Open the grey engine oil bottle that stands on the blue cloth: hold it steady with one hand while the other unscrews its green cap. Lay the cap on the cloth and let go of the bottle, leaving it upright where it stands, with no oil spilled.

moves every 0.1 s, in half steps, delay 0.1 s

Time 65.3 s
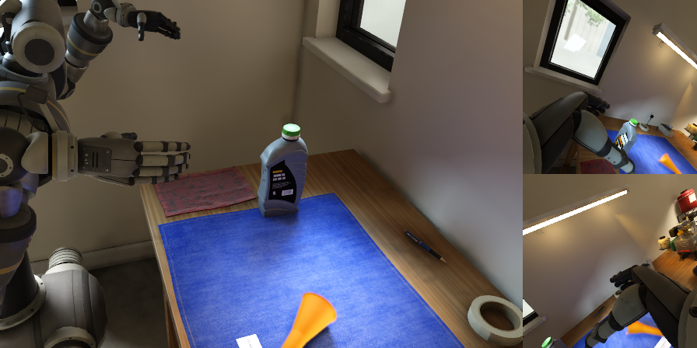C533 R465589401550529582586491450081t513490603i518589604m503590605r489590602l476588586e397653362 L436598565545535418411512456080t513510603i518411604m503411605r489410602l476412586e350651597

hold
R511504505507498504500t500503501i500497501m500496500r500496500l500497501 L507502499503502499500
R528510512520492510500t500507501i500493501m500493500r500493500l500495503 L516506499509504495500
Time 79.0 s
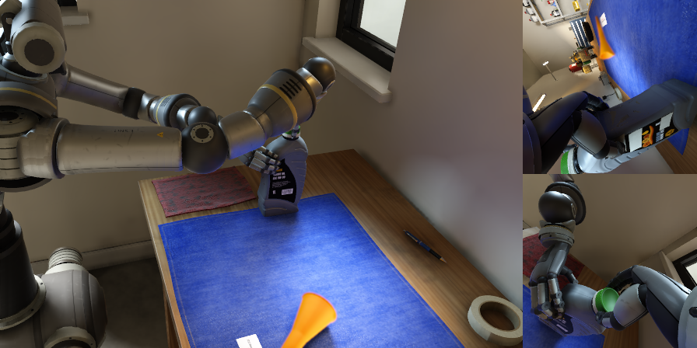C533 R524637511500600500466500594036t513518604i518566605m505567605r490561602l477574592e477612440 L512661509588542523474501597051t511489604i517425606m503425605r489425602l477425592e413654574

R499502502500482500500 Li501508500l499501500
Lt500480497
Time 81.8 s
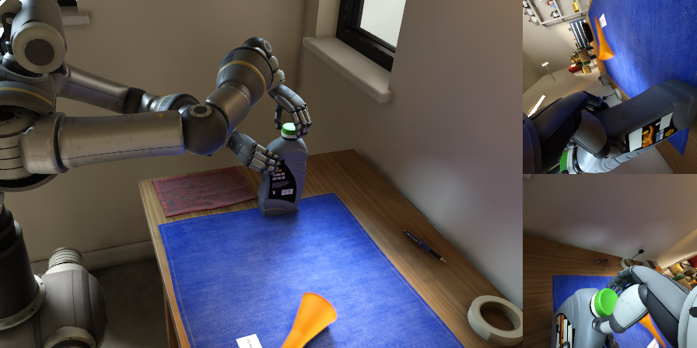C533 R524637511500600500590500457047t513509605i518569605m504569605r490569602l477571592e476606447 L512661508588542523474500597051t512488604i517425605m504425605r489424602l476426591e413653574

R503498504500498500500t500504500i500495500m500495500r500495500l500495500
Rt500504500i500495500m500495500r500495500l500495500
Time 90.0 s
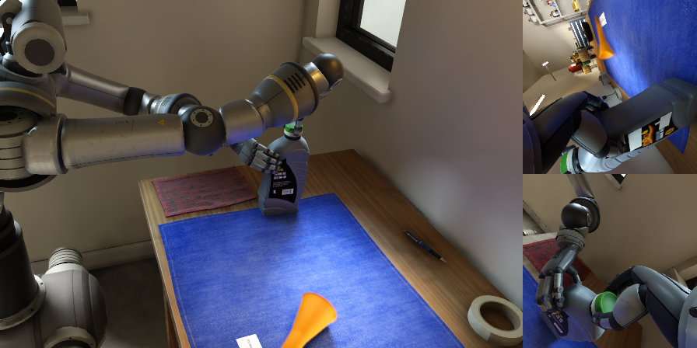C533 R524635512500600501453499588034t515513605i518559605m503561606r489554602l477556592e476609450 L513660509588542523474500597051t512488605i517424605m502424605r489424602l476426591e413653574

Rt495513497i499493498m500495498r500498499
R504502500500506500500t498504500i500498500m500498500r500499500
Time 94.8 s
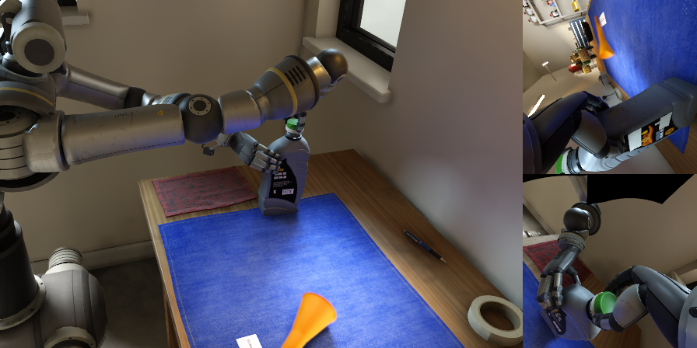C533 R525632512500600501449499586035t515513604i519558605m504561606r489554603l477555592e475604455 L513660509588542523474500597051t512488604i517424605m503424605r489423602l476425591e413653574

R500476500
Lt504481496l500501500
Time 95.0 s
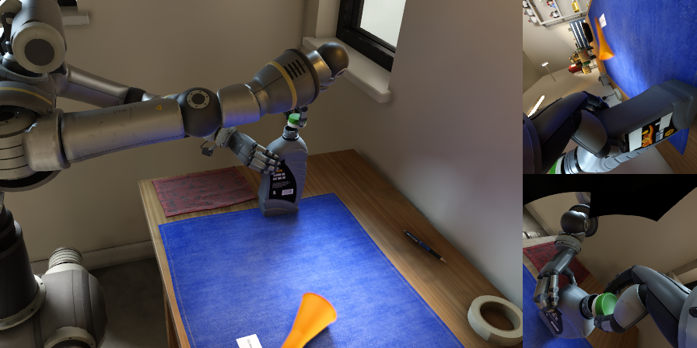C533 R526629512500600501450500586035t511512604i518557605m504561606r489554603l477555592e474601457 L512661508588542523474500597051t514488605i517424605m503424605r489424602l476425592e413653574

Rt500519497i499492498m500492497r501496499
hold
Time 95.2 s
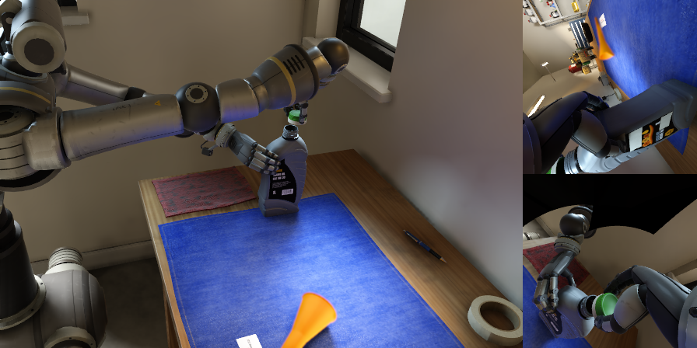C533 R526628512500600500450500586035t511512604i518557605m504561606r489554603l477555592e473600458 L512661508588542523474500597051t514488605i517424605m503424605r489424602l476425592e413653574

Rt501519497
hold
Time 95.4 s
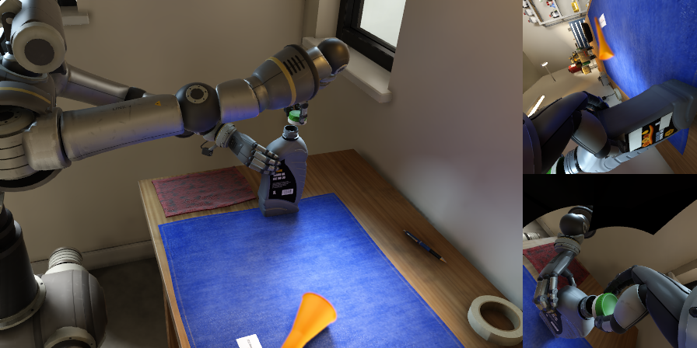C533 R526628512500600500450500586035t511511604i518557605m504561605r489554603l477555592e473600458 L512661508588542523474500597051t513488604i517424605m503424605r489424602l476425591e413653574

hold
R499500502t502520497r501497499
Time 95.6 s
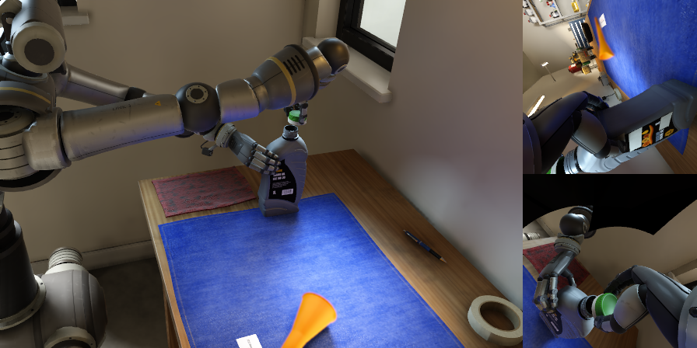C533 R526628512500600500450500586035t512511604i518557605m504560605r489554603l477555592e473600458 L512661508588542523474500597051t513488604i517424605m503424605r489424602l476425591e413653574

hold
hold
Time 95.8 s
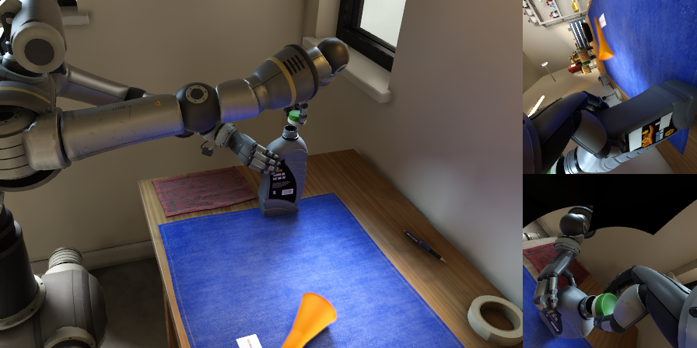C533 R525628512500600500450500586035t512511604i518557605m504560605r489554602l477555592e473600458 L512661508588542523474500597051t513488604i517424605m503424605r489424602l476425591e413653574

hold
hold
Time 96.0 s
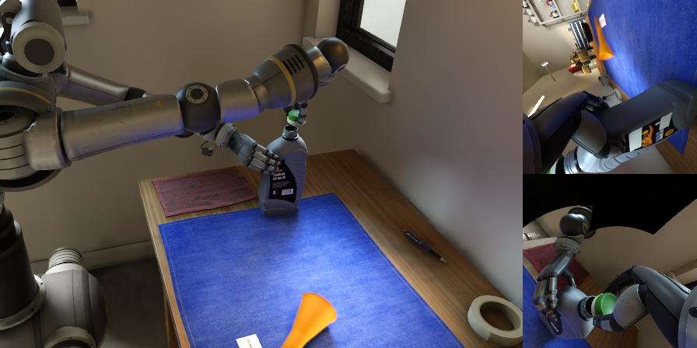C533 R525628512500600500450500586035t513512604i518557605m504560605r489553602l477555592e473600458 L512661508588542523474500597051t513488604i517424605m503424605r489424602l476425591e413653574

hold
Lt503481497
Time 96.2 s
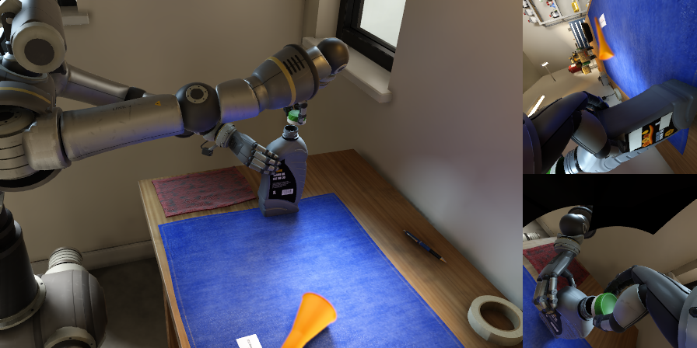C533 R525628512500600500450500586035t513512604i518557605m504560605r489553602l477555592e473600458 L512661508588542523474500597051t513488604i517424605m503424605r489424602l476425591e413653574

R504500491
R515500474500506500500
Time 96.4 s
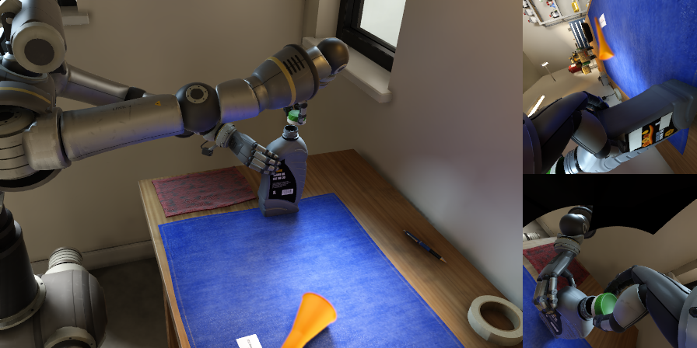C533 R525628512500600500450500586035t513512604i518557605m504560605r489553602l477555592e473600458 L512661508588542523474500597051t513488604i517424605m503424605r489424602l476425591e413653574

R529500454500514500500
R541500435500520500500
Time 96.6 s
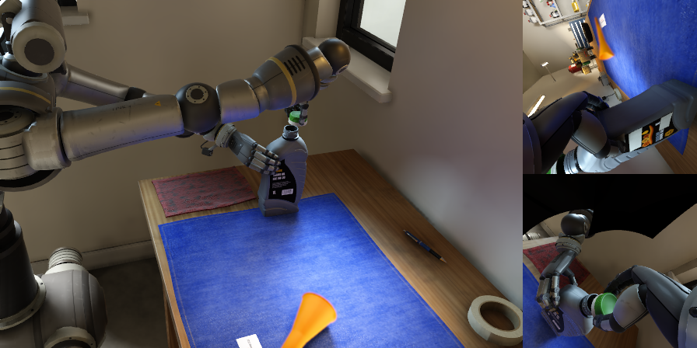C533 R527627510500600500451500587035t513512604i518557605m504560605r489553602l477555592e474600456 L512661508588542523474500597051t513488604i517424605m503424605r489424602l476425591e413653574

R545506426500526500500
R545524426500532500500e518526419
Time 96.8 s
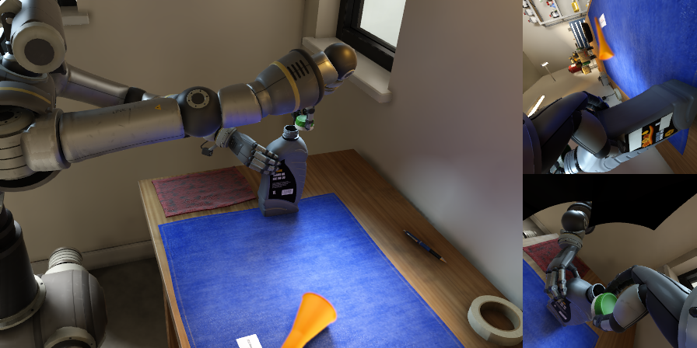C533 R531628503500600500457500590035t513512604i518557605m504560605r489553602l477555592e475600453 L512661508588542523474500597051t513488604i517424605m503424605r489424602l476425591e413653574

R542544434500536500500e517542412
R532560449500538500500e509552418
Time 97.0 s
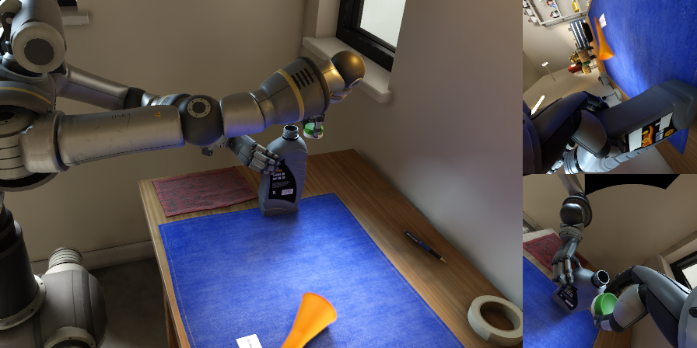C533 R535629495500600500468500595035t513512604i518557605m504560605r489553602l477555592e477603445 L512661508588542523474500597051t513488605i517424605m503424605r489424602l476425591e413653574

R522570464500538500500t501520497i499491498m499492498e501558425
R514578476500536500500
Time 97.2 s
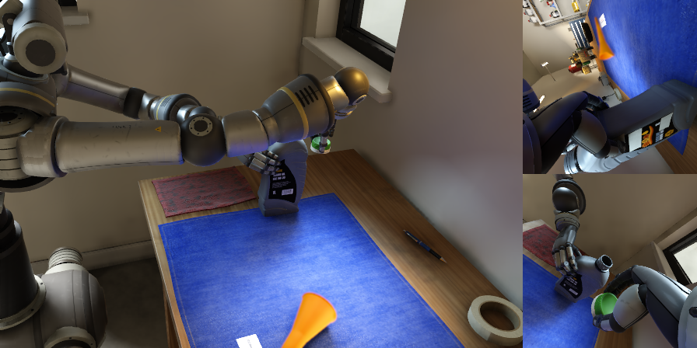C533 R539636489500600500482500598035t513512604i518557605m504560605r489553602l477555592e478608436 L512661508588542523474500597051t513488605i517425605m503424605r489424602l476425591e413653574

R510586485500536500500
R506588492500536500500
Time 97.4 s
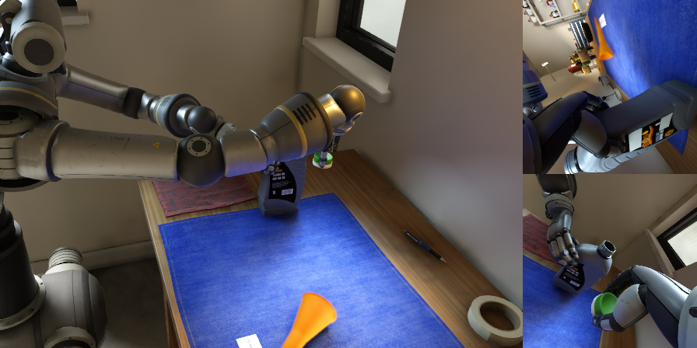C533 R541644486500600500495500600035t514512605i518557605m503560605r489553602l477555592e477614429 L512661508588542523474500597051t513488605i517425605m503424605r489424602l476425591e413653574

R503590495501536498500
R503596499501534498500
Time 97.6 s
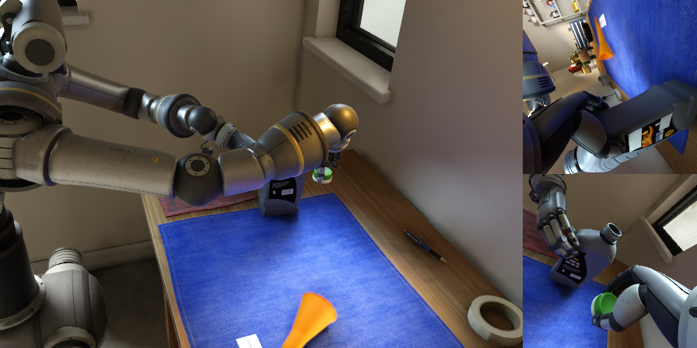C533 R541653485500600500509500600034t515512605i518558605m503560605r489553602l477555592e476621423 L512661508588542523474500597051t513488605i517425605m503424605r489424602l476425591e413653574

R502602501502530501500e487546476
R499598502502524501500
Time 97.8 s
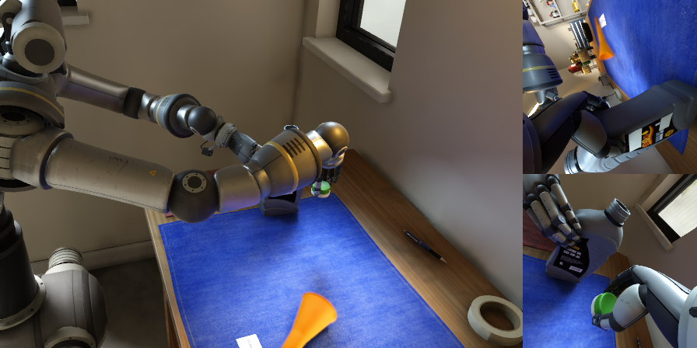C533 R542663485500600500521500598034t515512605i518558605m503560605r489553602l477555592e475627420 L512661508588542523474500597051t513488605i517425605m503424605r489424602l476425591e413653574

R500590500500516500500
R500580500
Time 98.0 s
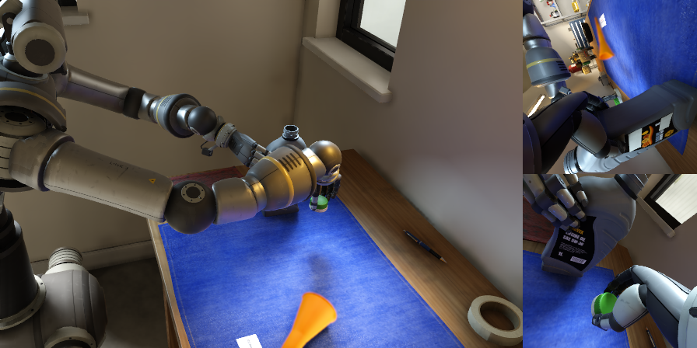C533 R542674485500600501531500595034t515512605i518558605m503560605r489553602l477555592e474631418 L512661508588542523474500597051t513488605i517425605m503424605r489424602l476425591e413653574

R500570500 Lm500506499r501503500l499501500
R500558500
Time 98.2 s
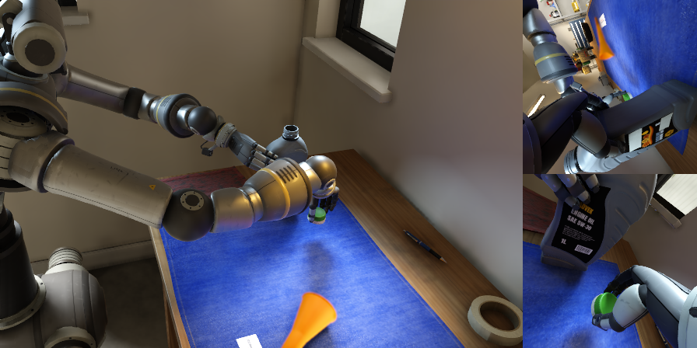C533 R542682485500600500534500594034t515512605i518558605m503560605r489553602l477555592e473635418 L512661508588542523474500597051t513488605i517425605m503424605r489424602l476425591e413653574

R500546500t499519496
R500532500 Ll499502501
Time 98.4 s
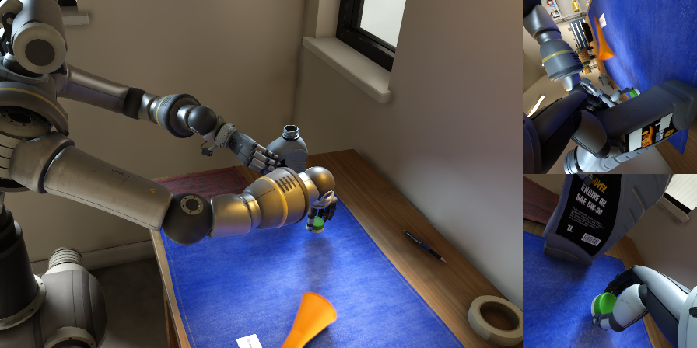C533 R542689485500600500533500594034t515512605i518558605m503560605r489553602l477555592e472638420 L512661508588542523474500597051t513488605i517425605m503424605r489424602l476425591e413653574

R500522500
R502510501
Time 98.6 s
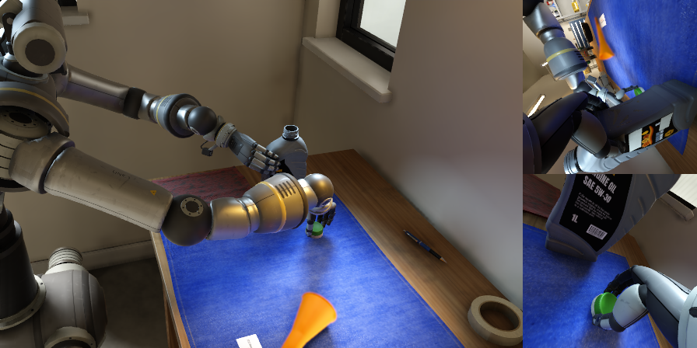C533 R541693485500600500533500594034t515512605i518558605m503560605r489553602l477555592e471640421 L512661508588542523474500597051t513488605i517425605m503424605r490424602l475425591e413653574

Li500509501l500501500
hold
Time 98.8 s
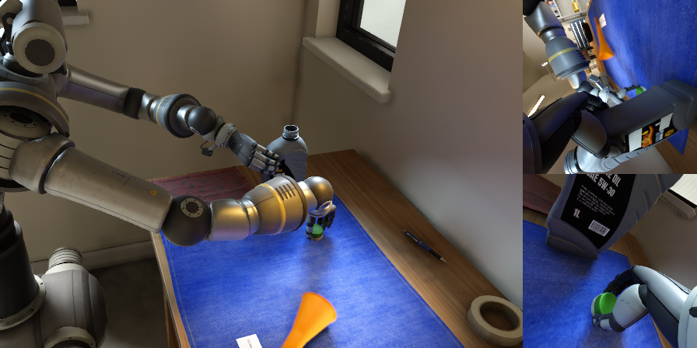C533 R542694485500600500533500594034t515512605i518557605m503560605r489553602l477555592e471640422 L512661508588542523474500597051t513488605i517425605m503424605r490424602l475425592e413653574

Rt498519496
Rt498512499i500494499m501495499r500499500 Lt502488499i500505500m500504500r500502500
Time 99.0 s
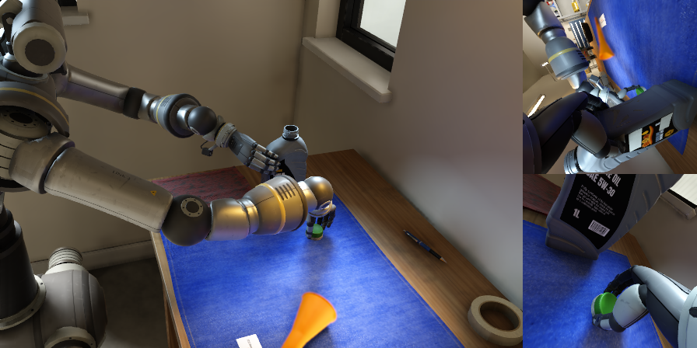C533 R542694486500600500533500594034t515512605i518557605m503560605r489553602l477555592e471640422 L512661508588542523474500597051t513488605i517425606m503424605r490424602l475425591e413653574

R500500500500502500500t500502500i500499500m500499500r500499500 Lt500498500i500501500m500501500r500501500l500500501
Rt500499500i500501500m500501500r500501500l500501500 Lt500501500i500499500m500499500r500499500
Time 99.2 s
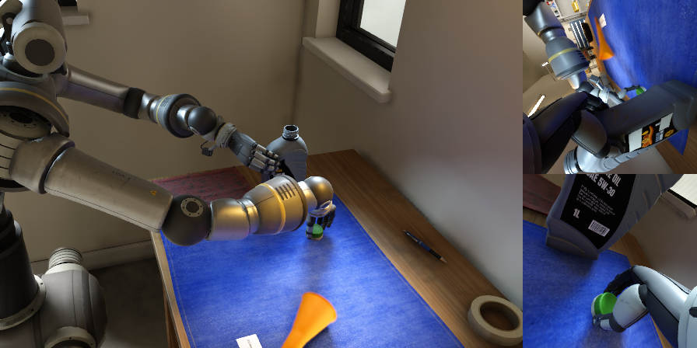C533 R542694486500600500533500594035t514512605i518558605m503560606r489553602l477555592e471640422 L512661508588542523474500597051t512489605i517425606m503424605r490424602l475425591e413653574

R501502498500502500500 Ll500499500
R500496500i500501500m500501500r500502500l500502500 Lt501500500i500499500m500499500r500498500
